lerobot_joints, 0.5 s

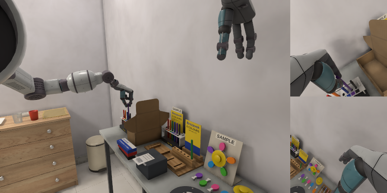R joints 2 120 12 117 93 -48 41, 601 -415 546, 0 0 -100, 100 0 0, 119, tips 21 -14 152, 30 130 154, 6 130 155. L joints 50 53 -38 91 55 -58 14, 774 388 216, 5 -4 -100, -98 19 -6, 0, tips 21 -44 153, 24 -69 155, 9 -55 79. Torso joints 552. Base. Camera 77 -639 542, 63 75 -21, 76 -65 -4
{"right_j1.pos": 1.9, "right_j2.pos": 119.5, "right_j3.pos": 12.0, "right_j4.pos": 117.0, "right_j5.pos": 93.3, "right_j6.pos": -47.9, "right_j7.pos": 40.9, "right_grip.pos": 100, "right_thumb_x.pos": 21.3, "right_thumb_y.pos": -13.6, "right_thumb_z.pos": 151.9, "right_index_x.pos": 30.0, "right_index_y.pos": 129.6, "right_index_z.pos": 153.6, "right_middle_x.pos": 5.7, "right_middle_y.pos": 130.3, "right_middle_z.pos": 154.5, "left_j1.pos": 50.4, "left_j2.pos": 53.0, "left_j3.pos": -37.8, "left_j4.pos": 90.9, "left_j5.pos": 55.0, "left_j6.pos": -58.1, "left_j7.pos": 14.0, "left_grip.pos": 0, "left_thumb_x.pos": 21.2, "left_thumb_y.pos": -44.3, "left_thumb_z.pos": 152.7, "left_index_x.pos": 24.4, "left_index_y.pos": -68.7, "left_index_z.pos": 155.2, "left_middle_x.pos": 8.8, "left_middle_y.pos": -54.9, "left_middle_z.pos": 79.3, "t1.pos": 552.0, "forward.pos": 0.0, "left.pos": 0.0, "turn_left.pos": 0.0}

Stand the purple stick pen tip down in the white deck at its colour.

{"right_j1.pos": 1.9, "right_j2.pos": 119.5, "right_j3.pos": 11.9, "right_j4.pos": 117.0, "right_j5.pos": 93.3, "right_j6.pos": -47.9, "right_j7.pos": 40.9, "right_grip.pos": 100, "right_thumb_x.pos": 21.2, "right_thumb_y.pos": -13.5, "right_thumb_z.pos": 151.9, "right_index_x.pos": 30.0, "right_index_y.pos": 129.5, "right_index_z.pos": 153.6, "right_middle_x.pos": 5.7, "right_middle_y.pos": 130.2, "right_middle_z.pos": 154.5, "left_j1.pos": 47.2, "left_j2.pos": 51.3, "left_j3.pos": -38.5, "left_j4.pos": 87.9, "left_j5.pos": 53.1, "left_j6.pos": -53.4, "left_j7.pos": 12.9, "left_grip.pos": 0, "left_thumb_x.pos": 23.6, "left_thumb_y.pos": -57.3, "left_thumb_z.pos": 148.6, "left_index_x.pos": 26.7, "left_index_y.pos": -55.4, "left_index_z.pos": 150.7, "left_middle_x.pos": 8.8, "left_middle_y.pos": -55.9, "left_middle_z.pos": 78.3, "t1.pos": 552.0, "forward.pos": 0.0, "left.pos": 0.1, "turn_left.pos": 0.0}
